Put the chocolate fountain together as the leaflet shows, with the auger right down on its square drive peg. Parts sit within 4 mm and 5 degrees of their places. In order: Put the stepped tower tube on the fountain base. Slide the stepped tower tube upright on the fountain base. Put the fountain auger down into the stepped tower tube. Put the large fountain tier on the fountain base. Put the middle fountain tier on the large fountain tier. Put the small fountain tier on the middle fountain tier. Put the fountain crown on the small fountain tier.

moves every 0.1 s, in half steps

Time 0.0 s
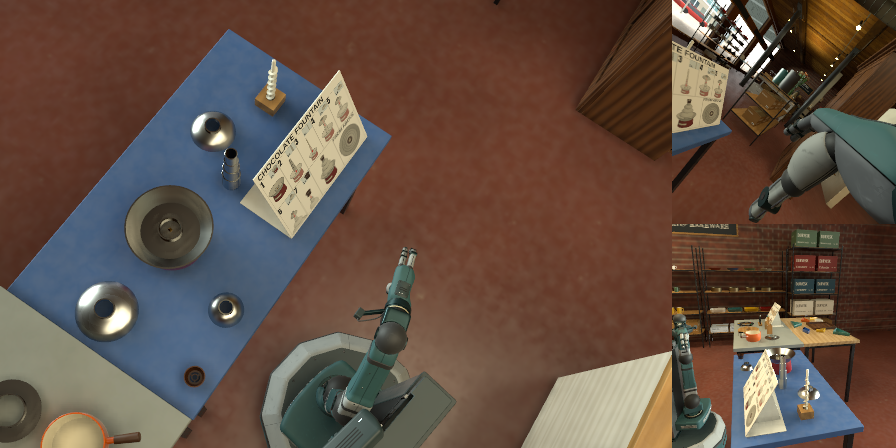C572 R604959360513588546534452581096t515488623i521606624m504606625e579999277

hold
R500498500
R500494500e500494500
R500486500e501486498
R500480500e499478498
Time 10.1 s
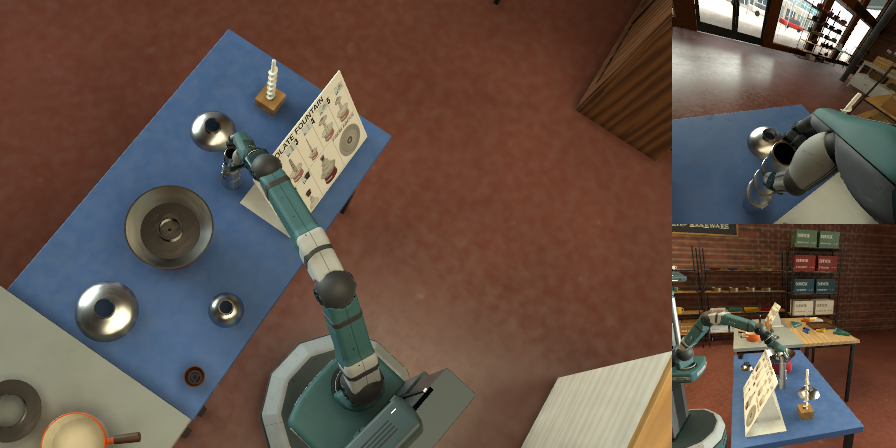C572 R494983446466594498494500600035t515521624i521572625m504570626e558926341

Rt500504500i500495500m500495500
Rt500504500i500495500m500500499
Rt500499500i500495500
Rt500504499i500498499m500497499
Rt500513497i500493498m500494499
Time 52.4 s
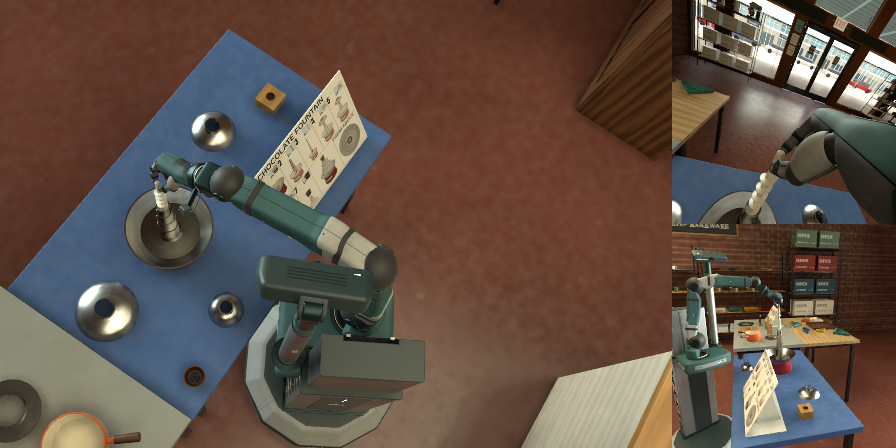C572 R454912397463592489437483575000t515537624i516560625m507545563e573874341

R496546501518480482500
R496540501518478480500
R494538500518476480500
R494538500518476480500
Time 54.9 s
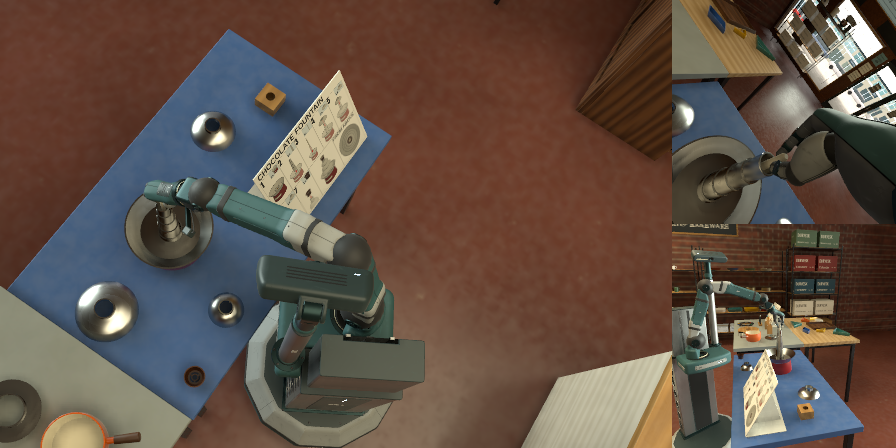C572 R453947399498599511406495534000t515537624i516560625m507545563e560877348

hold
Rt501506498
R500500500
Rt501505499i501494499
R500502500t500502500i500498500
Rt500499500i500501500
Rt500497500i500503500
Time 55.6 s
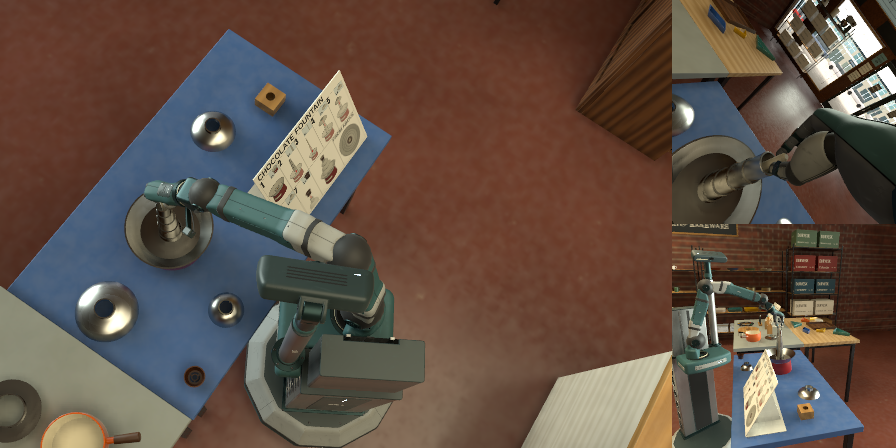C572 R453947399498599511406495534002t515536624i516560626m507545563e559877348

Rt500495500i500505500
Rt500487500i499512500m500499505
Ri499509500m500499504
R500500500m500499507
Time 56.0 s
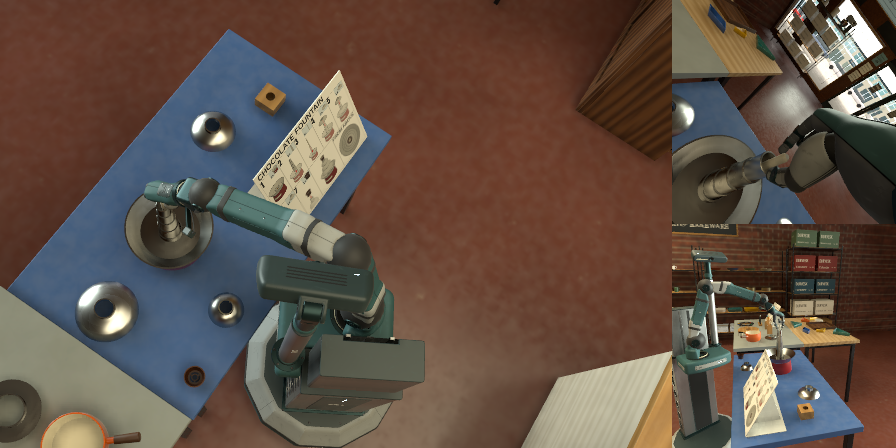C572 R453947399498599511406495534017t515525624i515570625m507544566e559877348

Ri500501500m500499507
R500496500t500495500i500504500m500500506
R500470500t500484500i500516500m500500502
R497444495498502501500t500475500i500524500m499500502
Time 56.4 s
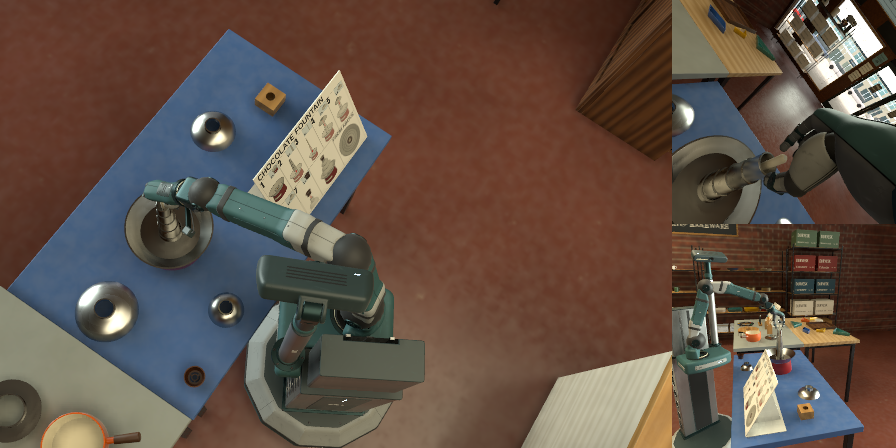C572 R453945399498599511406495534028t515517624i515577626m507543573e560876348

R481436474492506506500
R463444450485510510500
R448478435479514515500t501496500
R444516427476516518500
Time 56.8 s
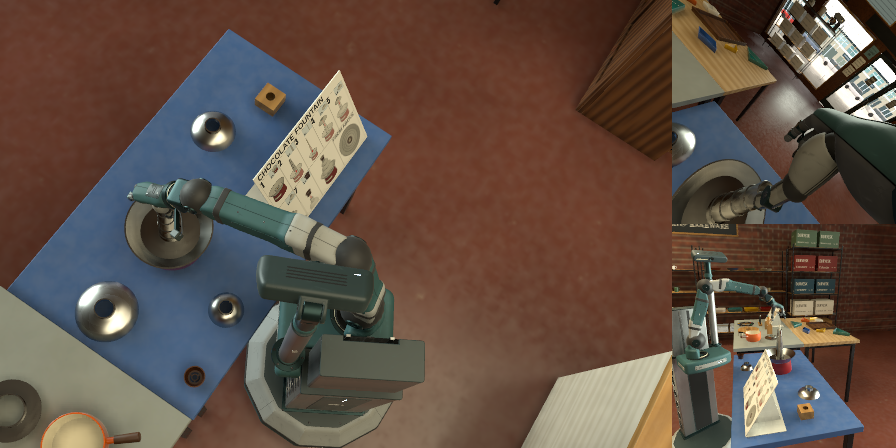C572 R446934389492600501409492541058t515497624i515596626m506543574e559876346

R447550430476516518500i500501500
R454572437476516518500
R459584442478516517500
R461590447478514517500
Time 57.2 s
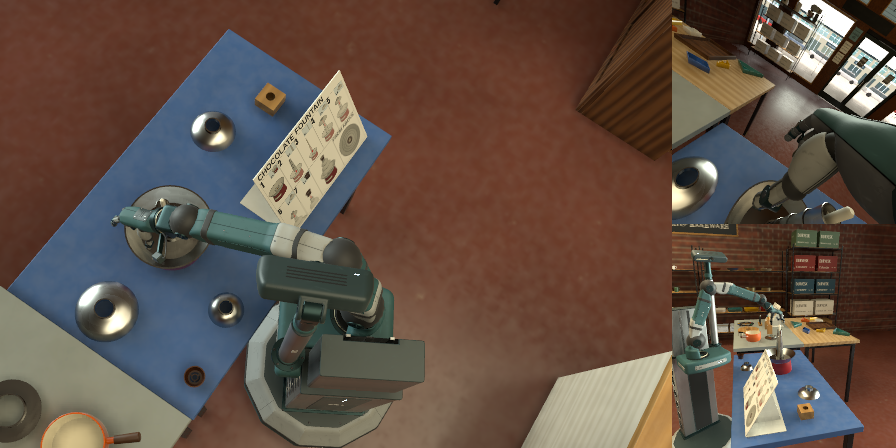C572 R435948375478597486416489554058t515497624i515597625m506543574e554878345

R464594452478514517500
R465596454478514517500
R469596456478514517500
R469596456477514516500
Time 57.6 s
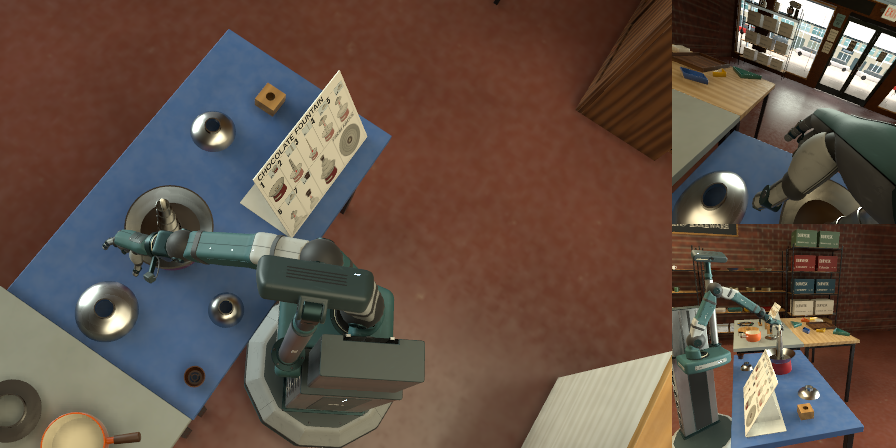C572 R427969365465590473424489564058t515497624i515597625m506543574e543882346

R469596458477514516500
R468598459476512518500
R470600460476512518500
R470600460474512517500
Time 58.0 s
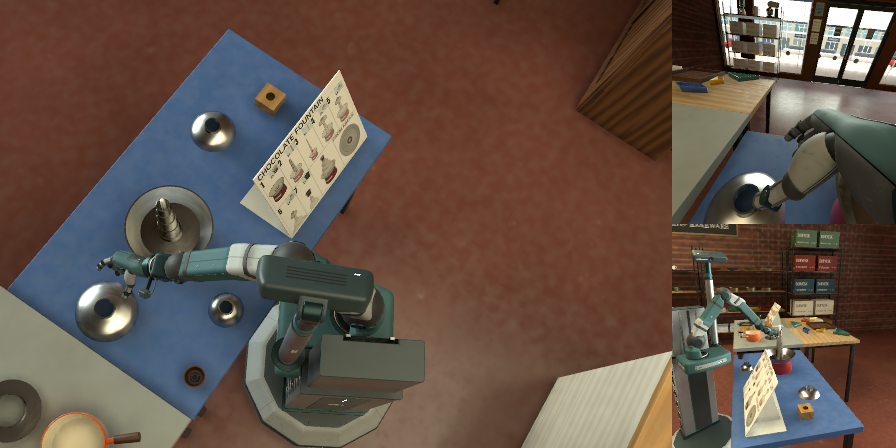C572 R419990356451579462432493573058t515497624i515597625m506543574e529891346

R469598462474512517500
R469596464477510516500
R474582469480508513500
R481560478484506512500
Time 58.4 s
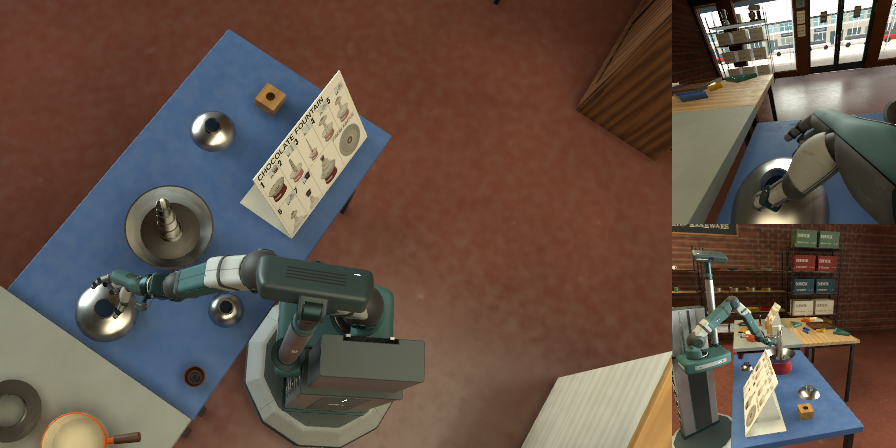C572 R413999348441567454437498578058t515497624i515597625m506543574e513906345

R491532489
hold
hold
hold
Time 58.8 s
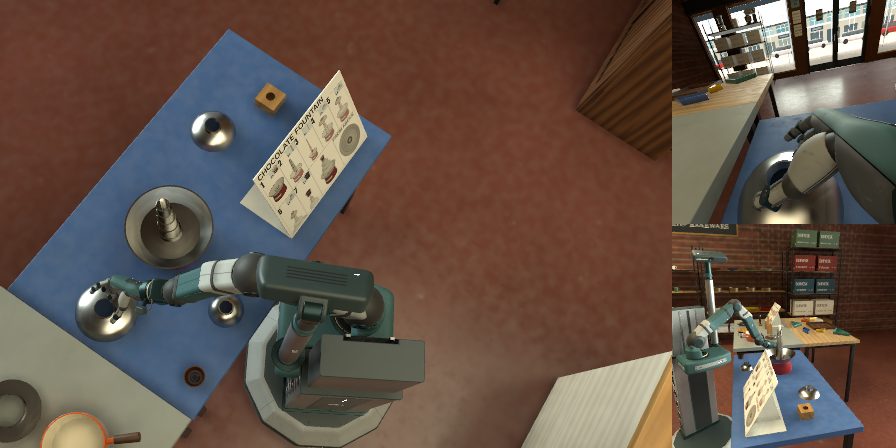C572 R411999346438562452439500579058t515497624i515597625m506543574e510910345

R500518500t500505500i501496500
R499538502
R499546502i500496500
R499540502t500504500i500496500
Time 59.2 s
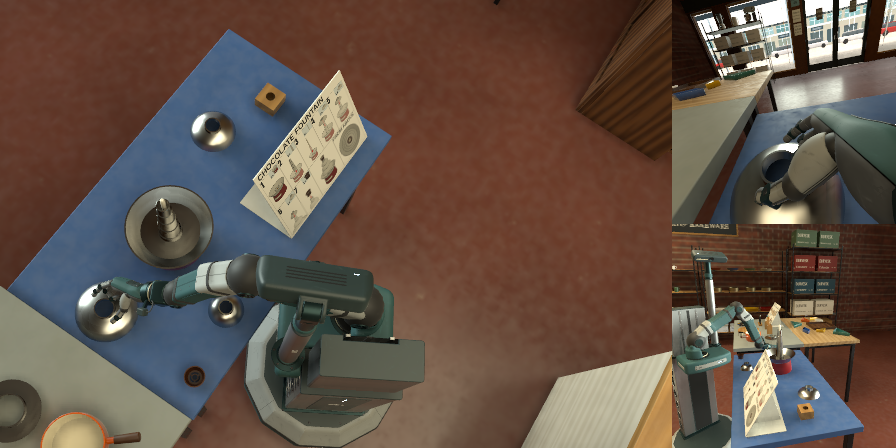C572 R410999346438562452439500579051t516502625i515592626m506543574e507915345

R502524501t500504500i500496500
Rt500504500i500496500
Rt500504500i500496500
Rt500504500i500496500
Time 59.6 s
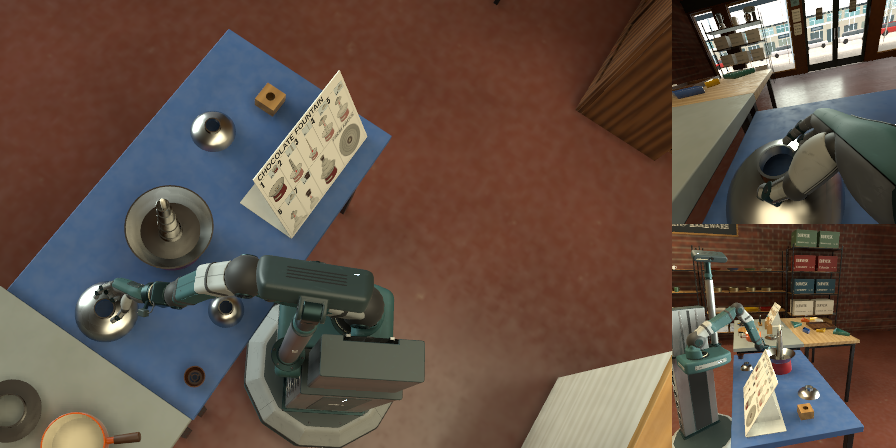C572 R411999346438562452439500579044t516506625i515587626m506543574e506917345

Rt500504500i500496500
Rt500504500i500496500
Rt500504500i500495500
Ri500495500
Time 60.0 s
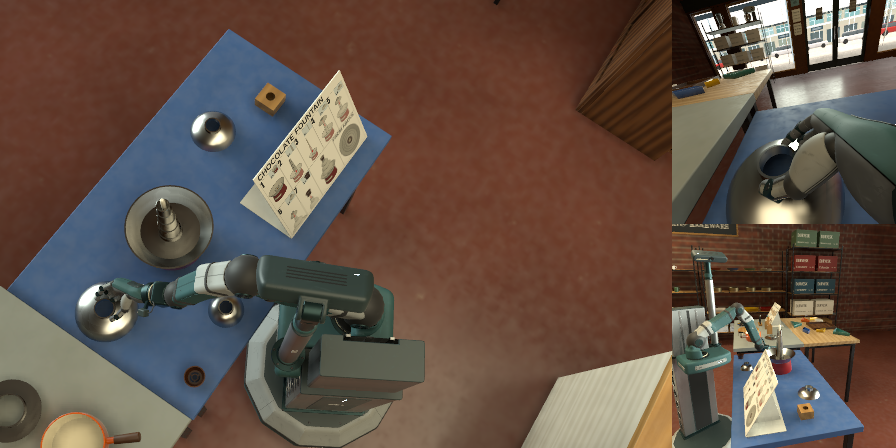C572 R411999346438562452439500579037t516511625i516582626m506543574e506917345

Rt500503500i500495500
Rt500503500i499500500
Rt500501500i500498500
Rt500506499i500493499m501500498
Rt500511499i501487499m501500497
Rt500512499i501487499m500500497
Rt500514498i501486498m500500497
Ri501486498m500500497
Rm500500497
Rt501514499m500500497
hold
